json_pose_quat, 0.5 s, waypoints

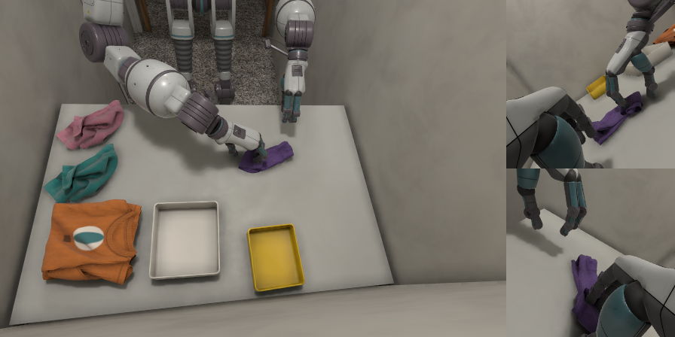R 613 97 28, 4 12 -99, 28 95 13, 50, tips 21 23 153, 30 93 155, 6 94 154. L 488 250 74, 37 -4 -93, -92 10 -37, 42, tips 21 -27 153, 30 -89 155, 6 -89 155. Base. Camera 1018 -44 822, -40 18 -90, 15 98 13
{"right": {"position": [0.613, 0.097, 0.028], "rotation": [0.012, 0.141, 0.988, 0.065], "gripper": 0.050, "thumb": [0.021, 0.023, 0.153], "index": [0.030, 0.093, 0.155], "middle": [0.006, 0.094, 0.154]}, "left": {"position": [0.488, 0.250, 0.074], "rotation": [0.129, -0.655, 0.731, -0.139], "gripper": 0.042, "thumb": [0.021, -0.027, 0.153], "index": [0.030, -0.089, 0.155], "middle": [0.006, -0.089, 0.155]}, "base": [0.000, 0.000, 0.000]}

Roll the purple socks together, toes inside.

{"right": {"position": [0.613, 0.097, 0.024], "rotation": [0.012, 0.141, 0.988, 0.064], "gripper": 0.051, "thumb": [0.021, 0.022, 0.153], "index": [0.030, 0.094, 0.155]}}
